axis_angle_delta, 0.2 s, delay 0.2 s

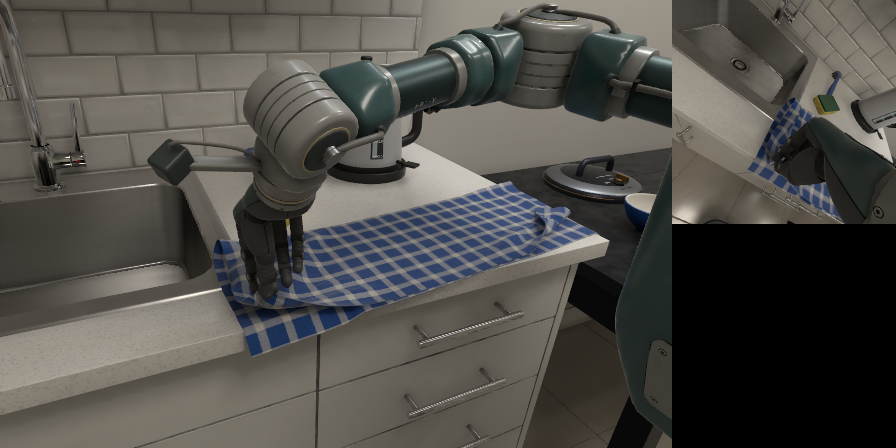R 400 262 57, -10 -1 -99, 99 0 -10, 0, tips 15 40 125, 22 52 126, 5 45 125, -13 47 122, -27 49 109. Camera -32 380 354, 81 -39 -44, -41 -91 3

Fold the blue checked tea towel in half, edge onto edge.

position: -0.3 0.3 -2.4; rotation: 0.17 -0.99 0.02 2.9; gripper: 0.0; thumb: 0.2 1.9 -0.7; index: -0.3 -1.2 -0.4; middle: 0.0 -0.3 -0.2; ring: 0.0 0.1 0.0; little: 0.0 0.0 0.0
